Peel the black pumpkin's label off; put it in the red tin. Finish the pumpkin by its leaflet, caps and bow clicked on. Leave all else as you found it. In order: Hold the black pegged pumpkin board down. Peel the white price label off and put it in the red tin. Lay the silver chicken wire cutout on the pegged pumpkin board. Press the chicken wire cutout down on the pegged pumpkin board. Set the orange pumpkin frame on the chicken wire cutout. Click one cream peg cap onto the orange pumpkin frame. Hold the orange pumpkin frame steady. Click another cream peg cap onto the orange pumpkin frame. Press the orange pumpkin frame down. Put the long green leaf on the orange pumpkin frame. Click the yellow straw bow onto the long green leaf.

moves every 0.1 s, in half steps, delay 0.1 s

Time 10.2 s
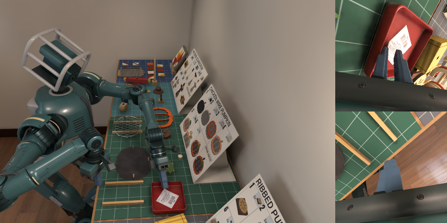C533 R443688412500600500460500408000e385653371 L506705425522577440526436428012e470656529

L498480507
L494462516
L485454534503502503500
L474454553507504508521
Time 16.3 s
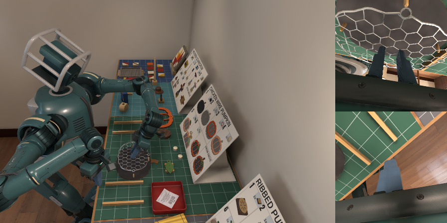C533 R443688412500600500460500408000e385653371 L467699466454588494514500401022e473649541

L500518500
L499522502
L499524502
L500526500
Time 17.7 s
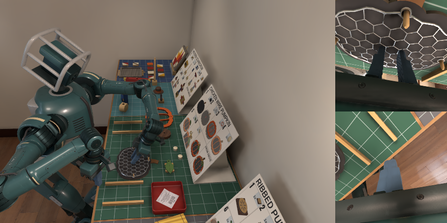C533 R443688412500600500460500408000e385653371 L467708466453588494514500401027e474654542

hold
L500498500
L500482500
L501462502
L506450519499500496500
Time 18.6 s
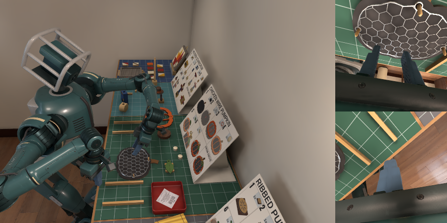C533 R443688412500600500460500408000e385653371 L469698474457590494514500401044e475648550

L528490611504502484535e490476601
L529496612504502484500e485484598
L529498612504502484500
L529498612504500484500
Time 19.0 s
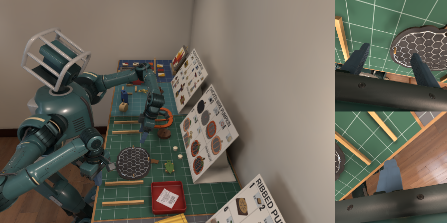C533 R443688412500600500460500408000e385653371 L475695497468595495513500401080e473642572

L529498612504500484500
L528498611504502484500
L528498611504502484500e456500586
L529500612504500484500e451502583
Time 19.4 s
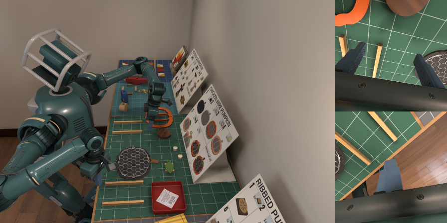C533 R443688412500600500460500408000e385653371 L482695520480598497513499401088e467643592

L529500612503500482500
L528506611503502482500
L528510609504502484500
L524510595504500486500
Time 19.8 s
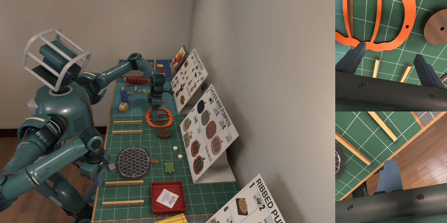C533 R443688412500600500460500408000e385653371 L488695544492600498512499401088e456645610

L519508574504500491500
L512506540503500495500
L504502513
L500500500
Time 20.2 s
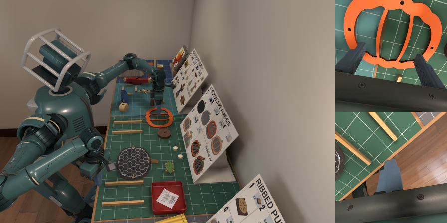C533 R443687412500600500460500408000e385653371 L493697559500600500511500401088e448649619

hold
L500504500
L504518499
L508536498e502504499
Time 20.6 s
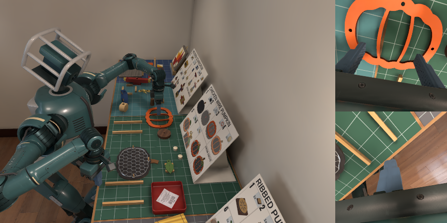C533 R443688412500600500460500408000e385653371 L493697559500600500511500401088e448650619

L510550497499500498500
L510554497
L506544498
L504530499
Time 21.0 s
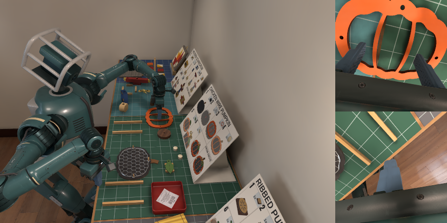C533 R443688412500600500460500408000e385653371 L494707559500600500512500401088e449652618

L502514499
hold
hold
L500500500498500501460
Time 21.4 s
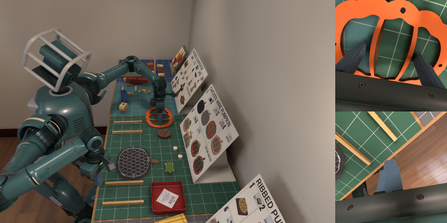C533 R443688412500600500460500408000e385653371 L495711558501600500512500401088e450653618

L500500500498500501460
L500500500500500500460
L500500500500500500460
L500500500500500500490
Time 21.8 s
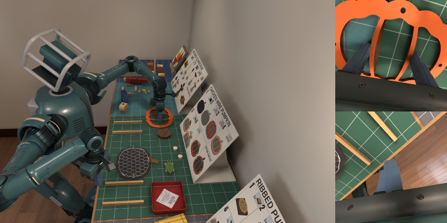C533 R443688412500600500460500408000e385653371 L495711558500600499512499401071e449653618

L500500500500500500490
L500500500500500500490
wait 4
L500478500
L499456496
L494442481
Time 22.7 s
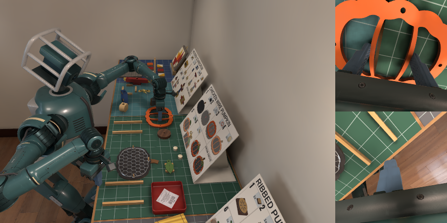C533 R443688412500600500460500408000e385653371 L495708558500600499512499401071e449653618

L490444457
L483458428e532466461
L476474405e543464446
L471486394500498500500e548470436
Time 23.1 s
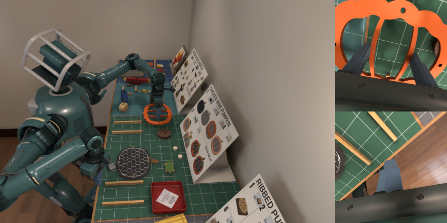C533 R443687412500600500460500408000e385653371 L492698547500600499512499401071e453647614

L470490390e548474430
L472494389e546474422
L471498388e544478414
L471498388e539480412
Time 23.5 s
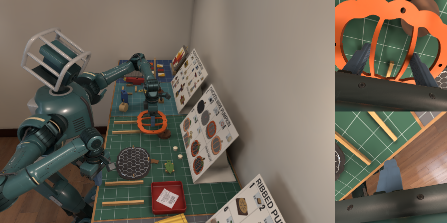C533 R443688412500600500460500408000e385653371 L485696525500600500513500401071e463641599

L470498390
L470498390
L472500391
L472500391
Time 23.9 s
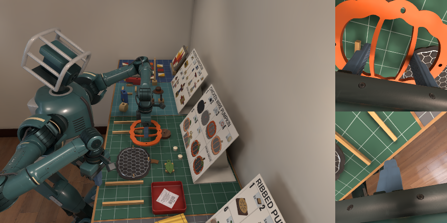C533 R443688412500600500460500408000e385653371 L479696501500600500513500401071e470638578

L470502390499498498500e507490394
L470506390e500492392
L471510394e494500395
L476512409498500501500e493508410
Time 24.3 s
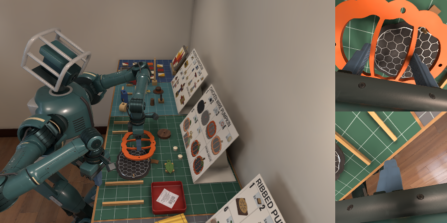C533 R443687412500600500460500408000e385653371 L472697478500600501514501401071e472636556

L481510428e490508430
L490504459
hold
hold
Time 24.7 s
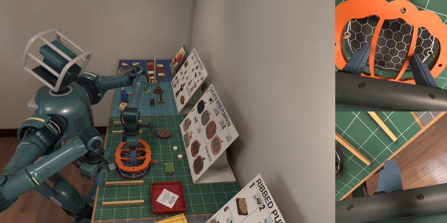C533 R443688412500600500460500408000e385653371 L468698466500600500514500401071e470637540

hold
L500508500
L500518500
L500526500
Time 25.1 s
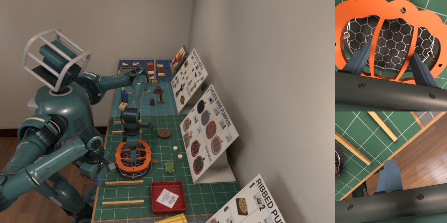C533 R443688412500600500460500408000e385653371 L468699466500600500514500401071e470638541

L500528500
L498528501
L500526500
L500522500
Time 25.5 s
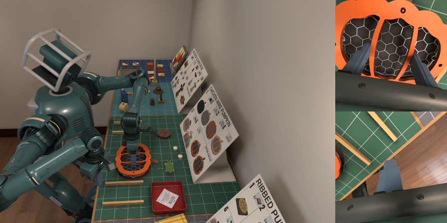C533 R443688412500600500460500408000e385653371 L468705466500600500514500401071e471640540

L500518500
L500512500
L500504500
hold
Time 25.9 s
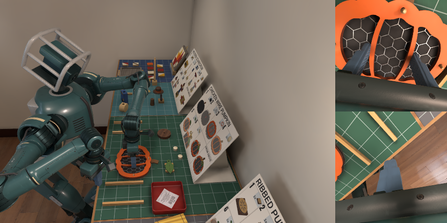C533 R443688412500600500460500408000e385653371 L468709466500600500514500401071e471642540

hold
E508502
E532509
E565518
E596527
E613531
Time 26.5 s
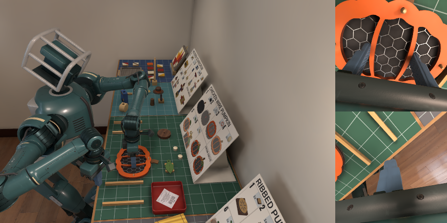C533 R443688412500600500460500408000e385653371 L468709466500600500514500401071e471642540

E611531
E590525
E556516
L500500500499500502500
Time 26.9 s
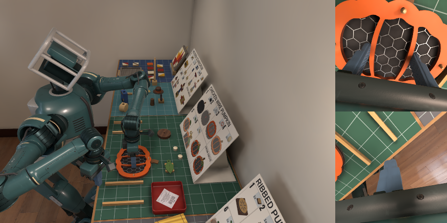C533 R443688412500600500460500408000e385653371 L468708466500600500514500401071e471642540

hold
hold
hold
hold
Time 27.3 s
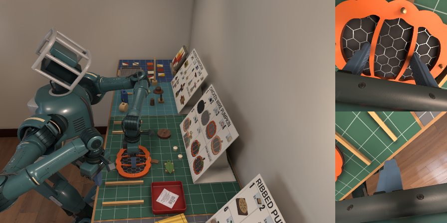C533 R443688412500600500460500408000e385653371 L468709466499600500514500401071e471643540

hold
L500500500500500500510
hold
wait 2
R505500504500500500538 L500496500
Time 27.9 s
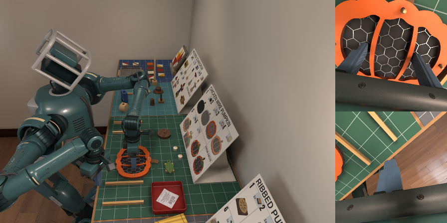C533 R443688412500600500460500408000e385653371 L468709466499600500514500401081e471643540

R522498519 L500478500
R543498538 L502458507
R563498554e575460523 L508446524500496500500
R574498563e586458532 L514444546500490500500
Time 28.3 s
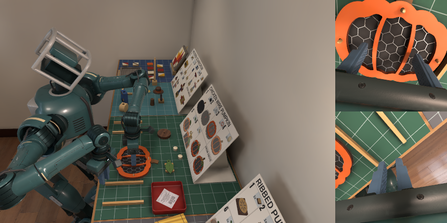C533 R450687418500600500460500408022e391650372 L469703467499600500514500401081e471641541

R579500567e590462539 L520452574500484500500
R580504570e590470546 L527464596500482500500
R580506570501500498500e587474553 L529474608500480500500
R580508570 L531478609500478500500
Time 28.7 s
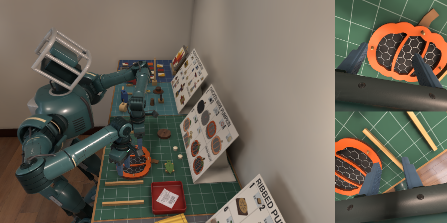C533 R467687431499600500460500408038e410642380 L474693484500600499525499403081e471635556

R579510567 L529480608502476501500
R581510568 L530482610502478501500e477494598
R579510567 L530484610502478501500
R578510569 L531484613502478501500
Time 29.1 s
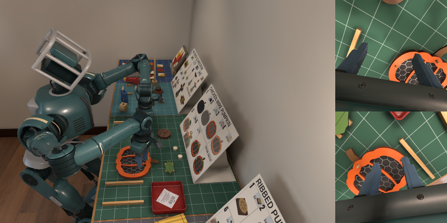C533 R484689445499600500460500409038e428639393 L480689507500600499541499409081e468634578

R579510567 L532490611502478501500
R581510568 L530494606500478500500
R581512568 L526498594500480500500e463512567
R581514568 L519502572503486499500
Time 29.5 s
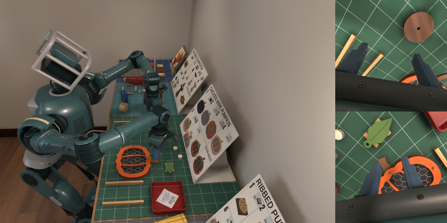C533 R501691460499600500460500409038e442640410 L487687529500600499555499417081e462637598

R580518565 L511502539503492499500
R576522564
R566520556
R551514541
